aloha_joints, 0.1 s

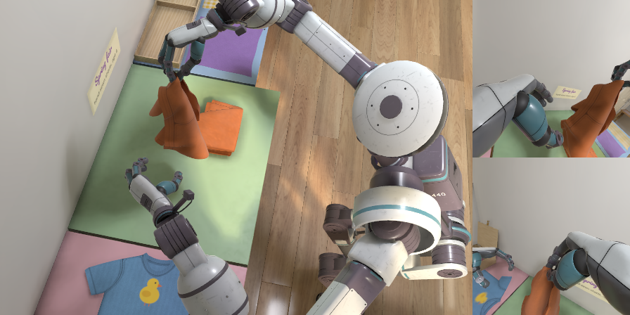R joints 130 38 -51 104 76 -79 57, 752 -24 1272, 13 46 -88, 94 22 25, 0, tips 22 54 150, 31 70 154, 6 68 152. L joints 97 61 -36 109 101 -53 52, 749 195 1129, -4 -86 -51, -99 10 -8, 76, tips 21 -10 153, 30 -106 155, 5 -106 155. Torso joints 285. Base. Camera 481 874 2389, 5 -52 -85, -98 -19 6
[1.691, 1.073, -0.631, 1.898, 1.757, -0.929, 0.910, 0.64, 0.021, -0.010, 0.153, 0.030, -0.106, 0.155, 0.005, -0.106, 0.155, 2.275, 0.663, -0.895, 1.816, 1.329, -1.385, 0.996, 0.00, 0.022, 0.054, 0.150, 0.031, 0.070, 0.154, 0.006, 0.068, 0.152, 0.285, 0.000, 0.000, 0.000]

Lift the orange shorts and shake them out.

[1.677, 1.080, -0.626, 1.907, 1.762, -0.917, 0.911, 0.64, 0.021, -0.009, 0.153, 0.030, -0.106, 0.155, 0.005, -0.106, 0.155, 2.244, 0.659, -0.856, 1.774, 1.425, -1.348, 0.853, 0.00, 0.025, 0.073, 0.141, 0.029, 0.052, 0.146, 0.007, 0.064, 0.150, 0.285, 0.000, 0.000, 0.000]
